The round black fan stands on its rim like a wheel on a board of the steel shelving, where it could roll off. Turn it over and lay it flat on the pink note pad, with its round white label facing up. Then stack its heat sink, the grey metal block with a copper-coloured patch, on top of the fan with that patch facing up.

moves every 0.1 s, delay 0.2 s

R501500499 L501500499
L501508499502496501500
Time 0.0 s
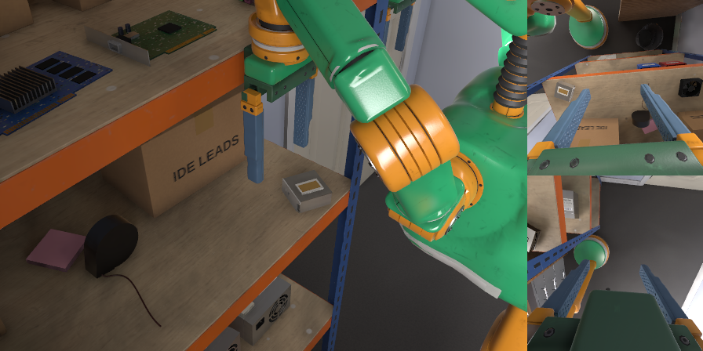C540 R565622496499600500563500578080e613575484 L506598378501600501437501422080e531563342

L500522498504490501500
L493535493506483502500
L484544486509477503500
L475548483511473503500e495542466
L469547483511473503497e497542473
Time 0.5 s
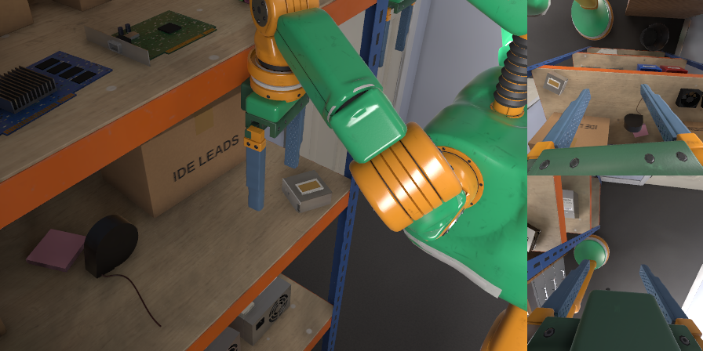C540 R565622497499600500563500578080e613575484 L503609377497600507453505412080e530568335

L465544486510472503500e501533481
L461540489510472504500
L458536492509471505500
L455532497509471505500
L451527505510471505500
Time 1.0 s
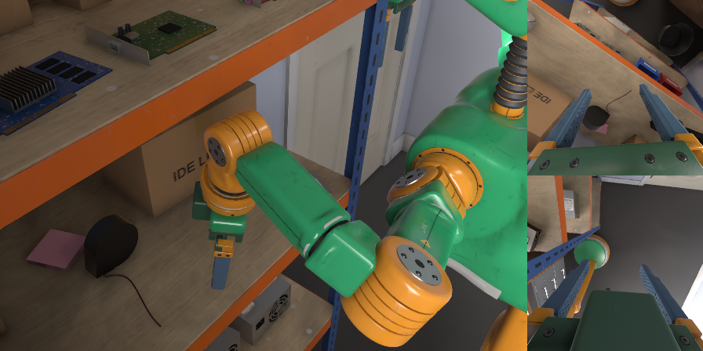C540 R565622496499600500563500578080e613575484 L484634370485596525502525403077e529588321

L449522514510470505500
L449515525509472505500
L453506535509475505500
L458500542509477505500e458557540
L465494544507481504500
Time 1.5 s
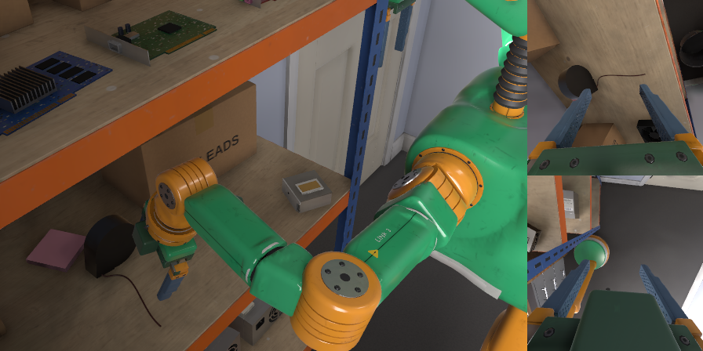C540 R565622496499600501563500578080e613575484 L460646376468590528543541419077e518598326

L475490541504487504500
L486491530503491503500
L493494516502495502500
L498498504
hold
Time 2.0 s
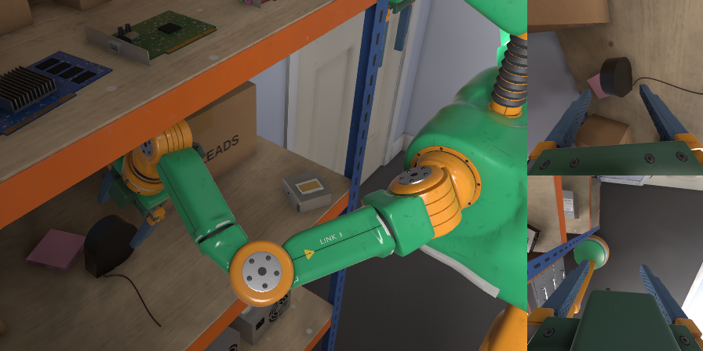C540 R565622497499600501563500578080e614575484 L444644399456586527562550440077e501617349

hold
hold
hold
hold
L502499498
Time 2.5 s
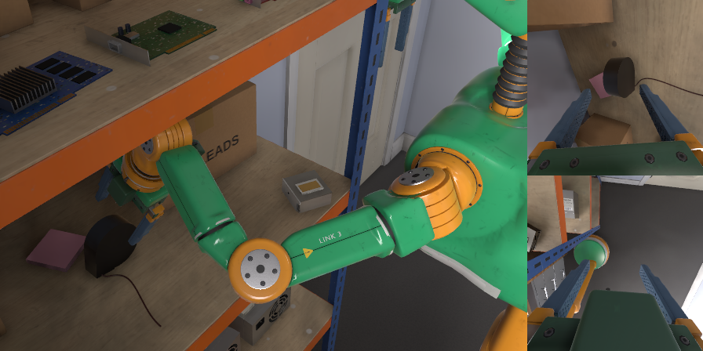C540 R565622496499600500563500578080e614575484 L443644400455585527562551441077e500617350

hold
L502500499
hold
hold
L497509502
L492519505
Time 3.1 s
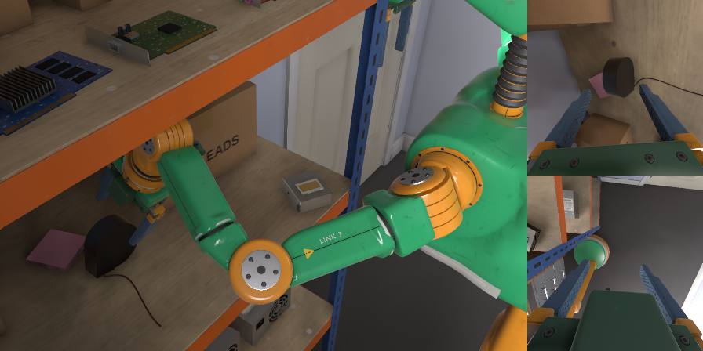C540 R565622496499600500563500578080e613575484 L443644399455585527562551441077e500617350

L490523507
L490522507
L492518505
L494513503
L497508502
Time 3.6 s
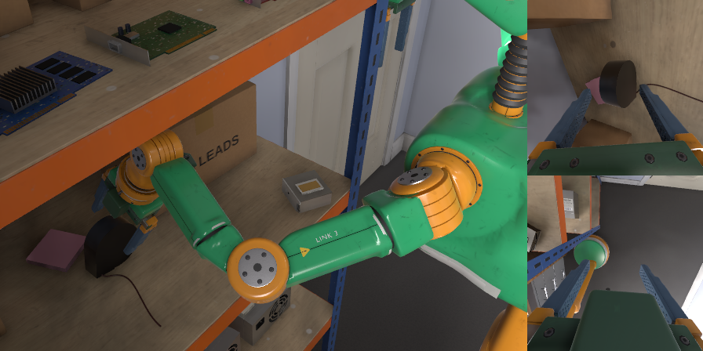C540 R565622496499600500563500578080e613575484 L439652402456586526563551441077e500620353

L499504502500500501460
L500501500500500501460
L501500499500500500460
L501500499500500500460
L500502500500500500490
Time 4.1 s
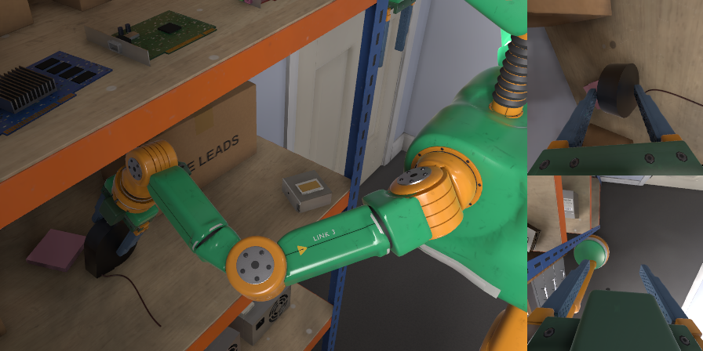C540 R565622496499600500563500578080e614575484 L437658403455585526562551441059e500621354

L499492500500500500469
L499479498501500500500
L486477497508499506500
L471483497515499513500
L461489497520499518500
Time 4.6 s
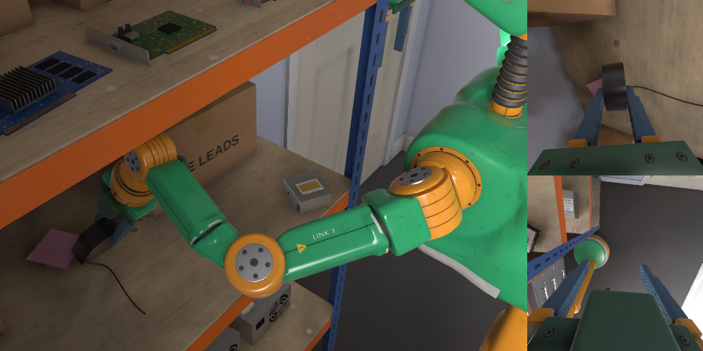C540 R564622497500600500563500578080e613575484 L436653403455585527562552441032e499619355

L458493498521498519500
L466497502518498516500
L480500505512498512500
L492500504506499507500
hold
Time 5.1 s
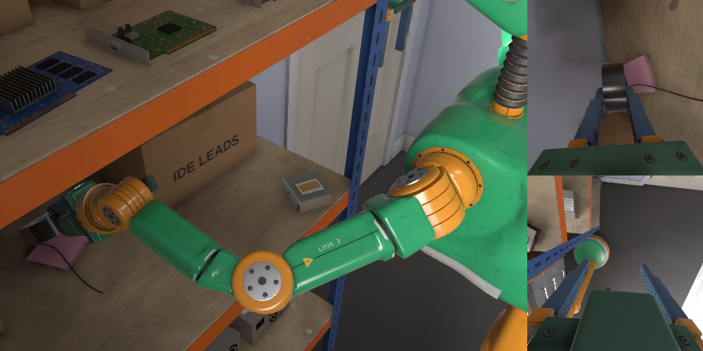C540 R565622496499600500563500578080e614575484 L417648403434557550545582465031e502623351

hold
hold
hold
hold
L502499501
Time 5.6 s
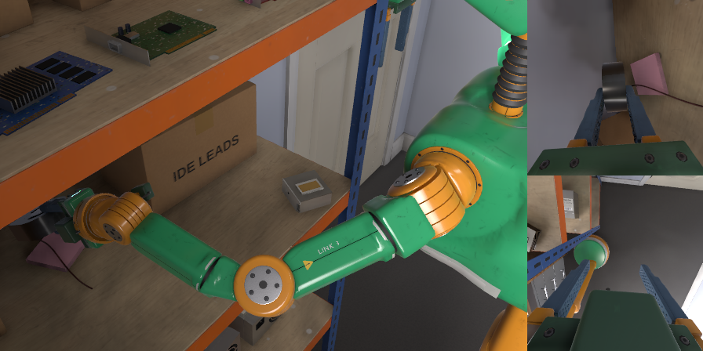C540 R565622496499600500563500578080e614575484 L415648404431550552540587470031e502625351

L502499501
L502499501
hold
hold
hold
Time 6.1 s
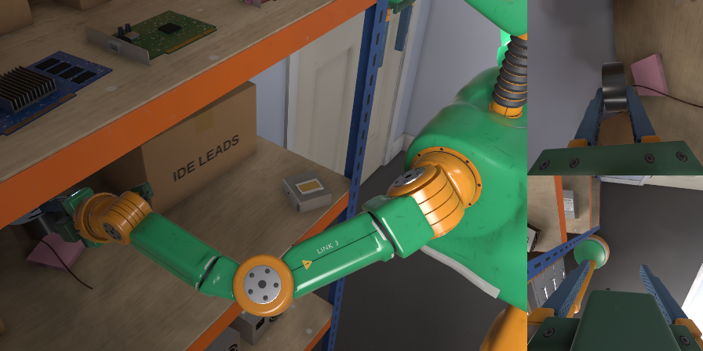C540 R565622496499600500563500578080e614575484 L415648404431550552540586470031e502625351

L501508500
L500516500
L500517500
L501515500
L501510501
L501505500500499500518
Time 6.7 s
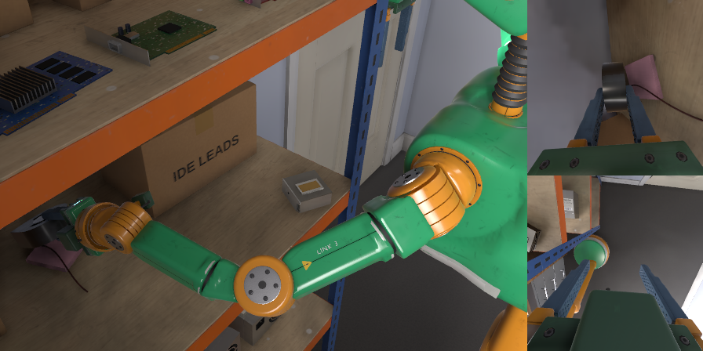C540 R565622496499600500563500578080e614575484 L414653404431550552540587470031e502627353

L502502500
hold
hold
L502500499
L507504496499500499500
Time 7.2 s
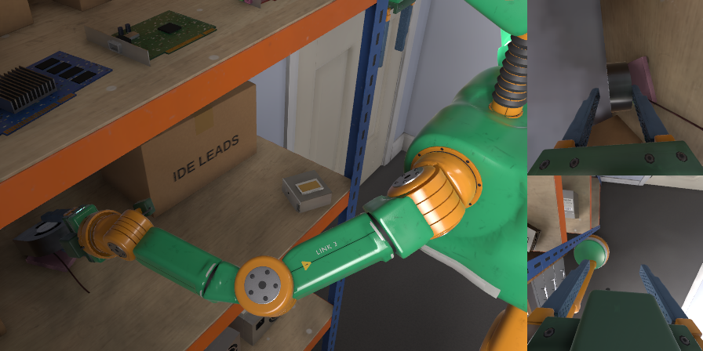C540 R565622496499600500563500578080e614575484 L414657404430550551541587471049e503628353

L511508493498500497500
L512509492498500497500
L510508494498501498500
L508506495
L508505495
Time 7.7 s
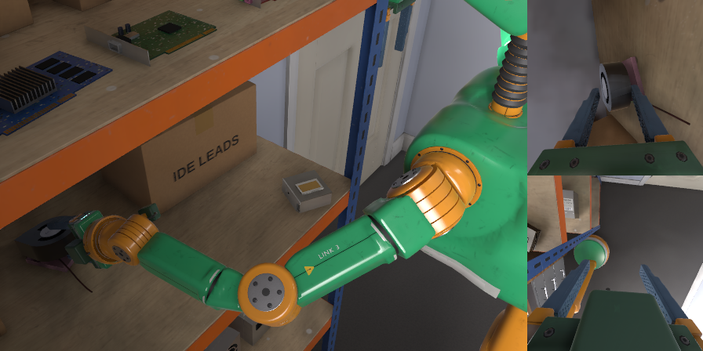C540 R565622496499600500563500578080e614575484 L417660402432553550543585469049e504629350

L510503493
L513500492
L510499494
hold
hold
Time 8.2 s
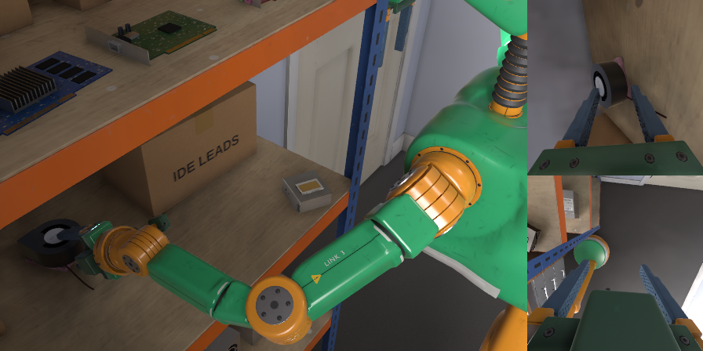C540 R565622496499600500563500578080e613575484 L421662399432554550543584467049e507629344

hold
L514499503499503495500
L529498507498507489506
L544497513497511484500e500492494
L554497520496514481506
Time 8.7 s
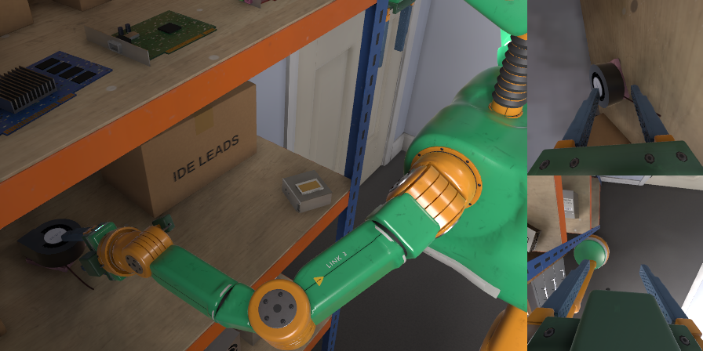C540 R565622496499600500563500578080e613575484 L424662399435557551545582466049e507627342

L560496524495516479500
L560496525495517478506
L561496525495517477500
L561495525495516477505
L561495526495516478500
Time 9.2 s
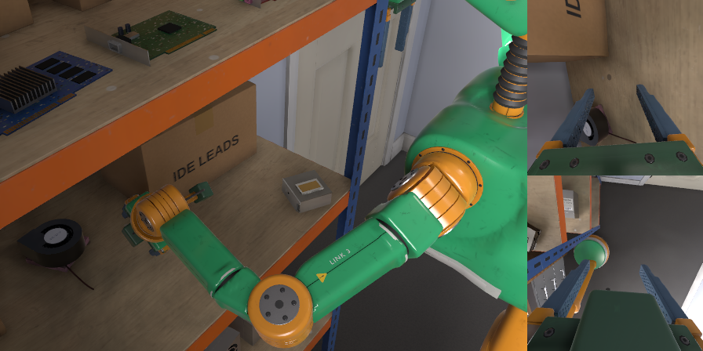C540 R565622496499600500563500578080e613575484 L452660409472577557560561447067e506623342

L561494525496516478506
L561494525496516478500
L560494525496516479500
L559495526496516479500
L558495526496515479500
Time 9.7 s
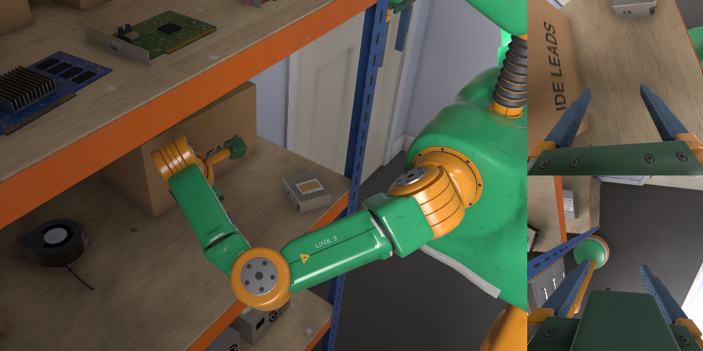C540 R565622496499600501563500578080e613575484 L484657423520584551560530426078e501625355

L555496525496514480500
L550498523497512483500e502502533
L538500518498509487500
L525501512499506492500
L513501506500503496500
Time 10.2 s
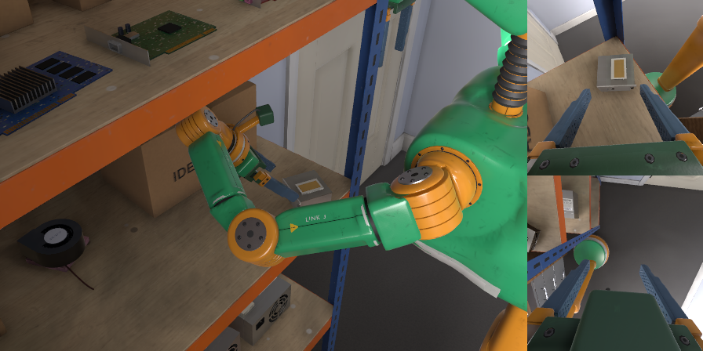C540 R565622497499600501563500578080e613575484 L513656437560573533544504410078e500627374

hold
hold
hold
hold
hold
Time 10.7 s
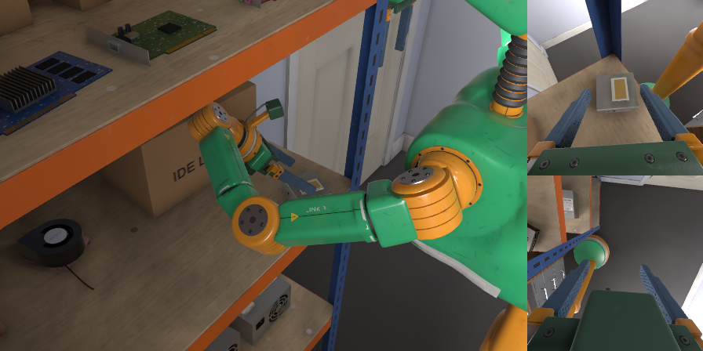C540 R565622497499600500563500578080e614575484 L520656441567568528539500408078e501628379

L500500497
hold
hold
hold
L506507501
L510515503500499500500
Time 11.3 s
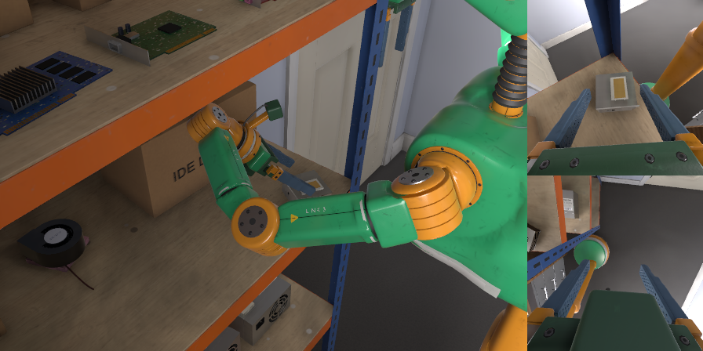C540 R565622496499600500563500578080e614575484 L519656440567568529539500408078e501628379

L510518503
L508517502
L506514501
L505512500
L503508500
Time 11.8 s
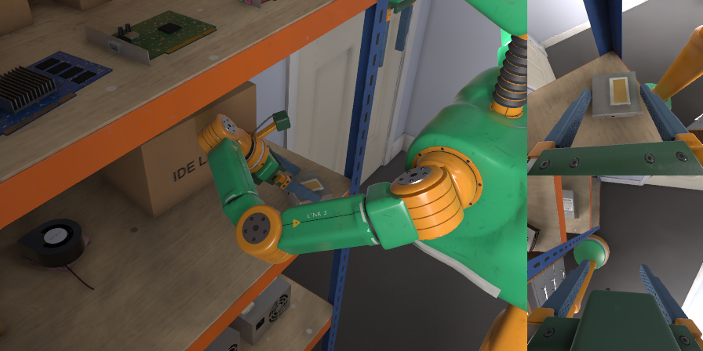C540 R565622497499600500563500578080e613575484 L523663442567568529540500408078e503632378

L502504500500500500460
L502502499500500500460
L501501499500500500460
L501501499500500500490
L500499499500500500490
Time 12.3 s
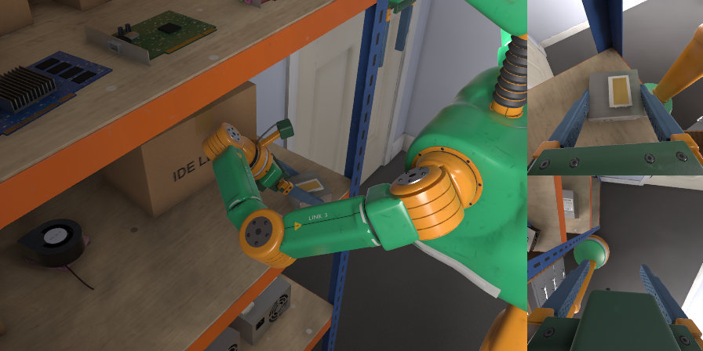C540 R565622496499600500563500578080e613575484 L524667443567568529540500408072e504633378

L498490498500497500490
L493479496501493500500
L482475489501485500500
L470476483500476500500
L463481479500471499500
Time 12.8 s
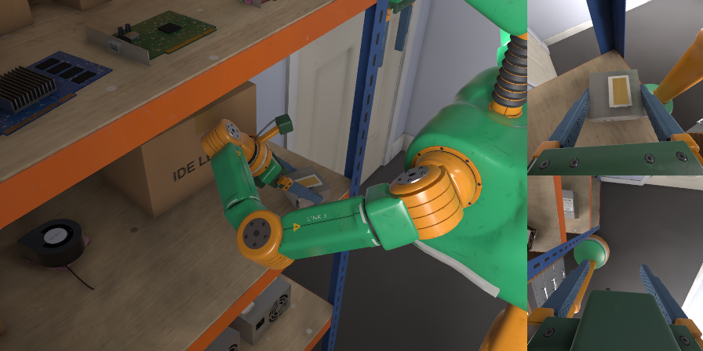C540 R565622497499600500563500578080e613576484 L523664442566568531543500410072e503632376

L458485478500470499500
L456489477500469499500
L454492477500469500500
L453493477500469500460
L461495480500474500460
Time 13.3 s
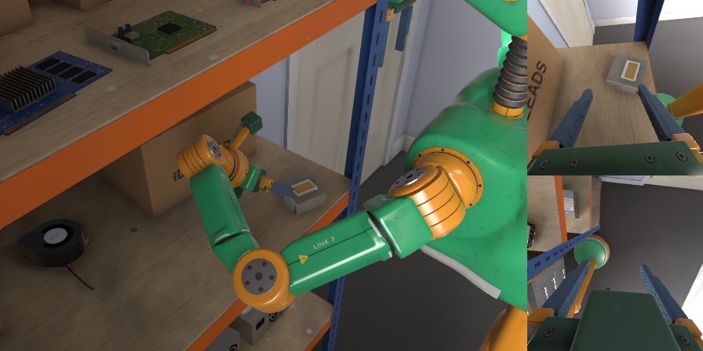C540 R565622496499600500563500578080e613576484 L502653432541568561583500445067e502628353

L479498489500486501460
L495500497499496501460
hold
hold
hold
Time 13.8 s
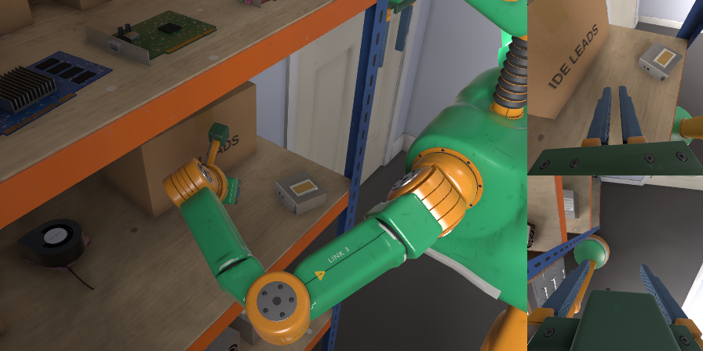C540 R565622496499600500563500578080e613576484 L486651424517568572597500477001e506623342

L503500500500501500508
L512500504500506500500
L522501510500513500527
L531501516500520500500
L536501519500525500534
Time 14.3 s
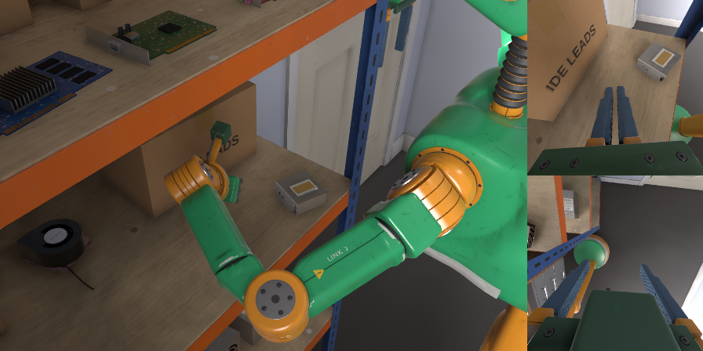C540 R565622496499600500563500578080e613575484 L488651425519568570596500473006e505623343

L537501519500527500500
L536502518500528500532
L533503515500527500500
L529505512500525499500
L521507507501519499500
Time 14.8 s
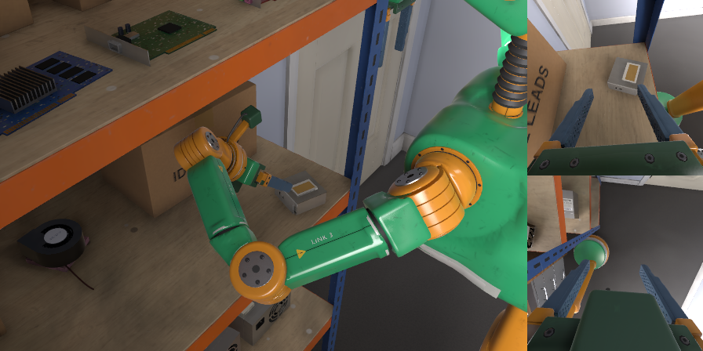C540 R565622496499600501563500578080e613575484 L506652435548569554575500433080e501628360

L513507504501512500500
L506504501500506501500
hold
L501500498
hold
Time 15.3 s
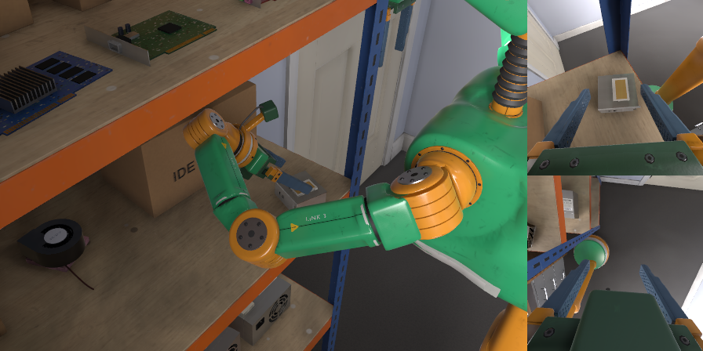C540 R565622497499600500563500578080e614575484 L516655440563568537551500414080e501628374

hold
L505509501
L509518502
L509520503
L508518503
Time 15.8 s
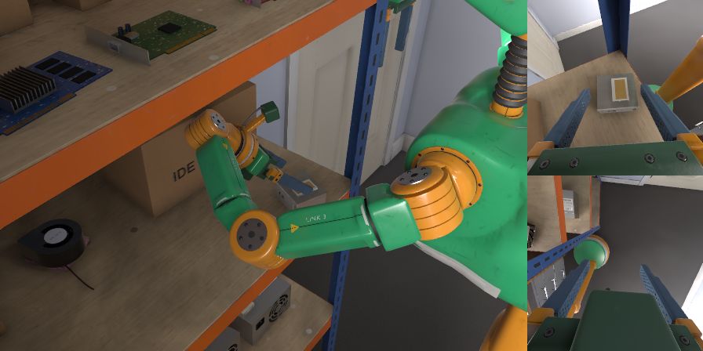C540 R565622496499600500563500578080e613575484 L516655439563568537550500414080e501629373

L507516502501499500500
L505512501
L503508500500500500500
L502505500500500500460
L502502500500500500460
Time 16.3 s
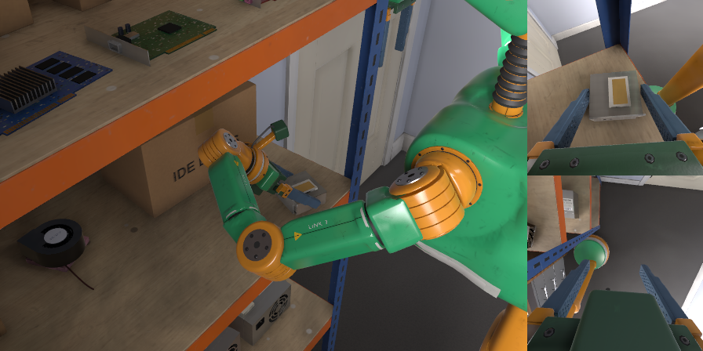C540 R565622497499600500563500578080e613575484 L521666441563568538551500414080e503634373

L501500499500500500460
L501500499500500500490
L500498498500499500490
L498489496500497500490
L492479493500493500500
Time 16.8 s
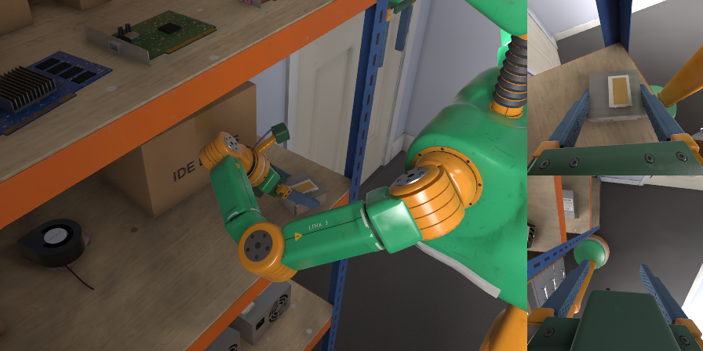C540 R565622496499600500563500578080e613575484 L521667442563568538551500414072e504634373

L479475485500483500500
L467476478500474500500
L459480474501470500500
L455484474501469499500
L453488476500469499500
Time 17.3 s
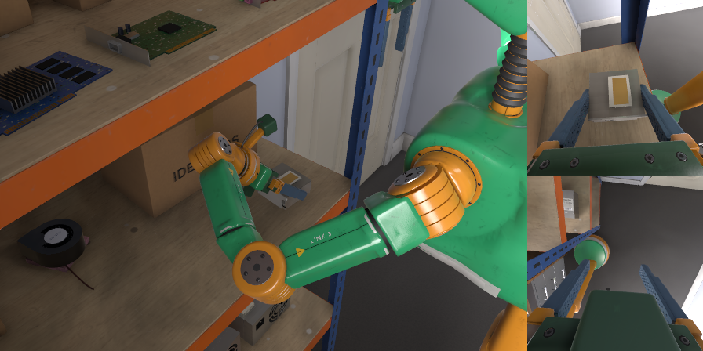C540 R565622497499600500563500578080e614576484 L510656435548568555575501434072e502631360

L450490477500468500500
L449492477500467500500
L449493477500467500500
L448494477500467501500
L447495478500467501500
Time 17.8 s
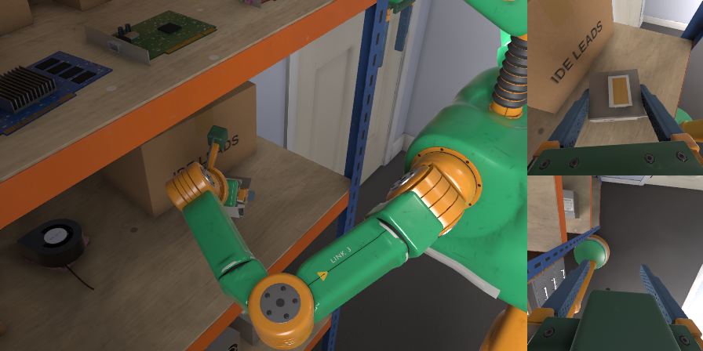C540 R565622496499600500563500578080e613576484 L485651423514568572598499482072e507622339

L447495479500467501500
L447496480500466501500
L446497483500466501500
L448497487500467501500
L450498492501468501500
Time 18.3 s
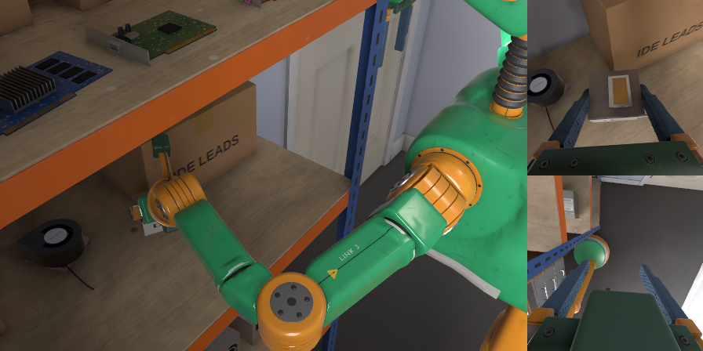C540 R565622496499600500563500578080e613576484 L457649412470568567591500541072e509616334

L455498499501470501500
L467498507500476502500
L480498512500484502500
L492498509500492502500
L499498503500497501500
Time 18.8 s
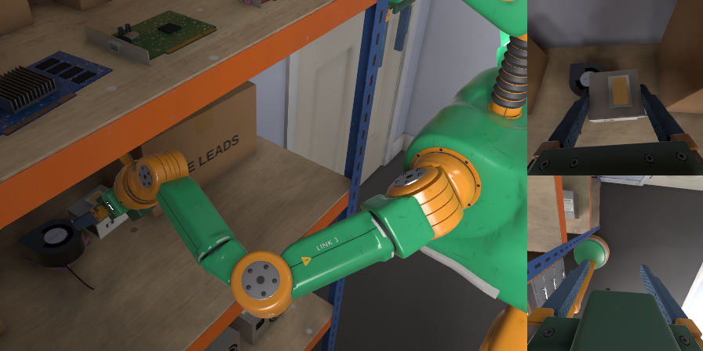C540 R565622496499600501563500578080e614575484 L430649411439569540555500584072e502623350

hold
hold
hold
hold
L502499502
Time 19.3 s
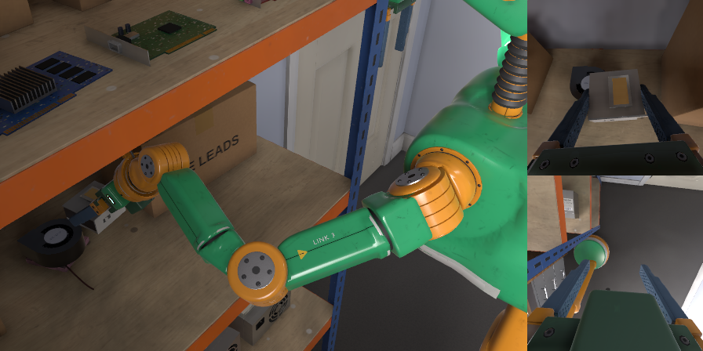C540 R565622496499600500563500578080e614576484 L429649412437568537551500586072e500623354

hold
hold
hold
L491499495
L478499491499500500500
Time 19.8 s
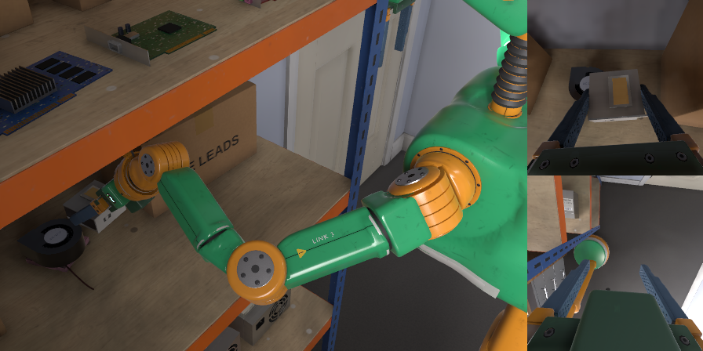C540 R565622496499600500563500578080e614576484 L429649413437568537551500586072e500623355

L469501489
L467504488499500501500
L473509489
L483513492498499501500
L494512495
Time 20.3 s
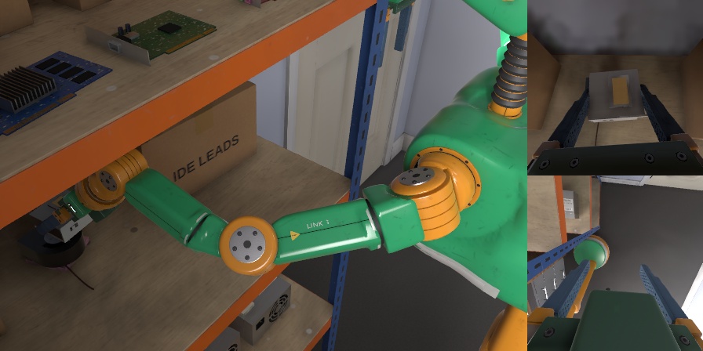C540 R565622496499600501563500578080e614576484 L415652408438569537552500586072e498620363

L501509498
L503505499
hold
hold
hold
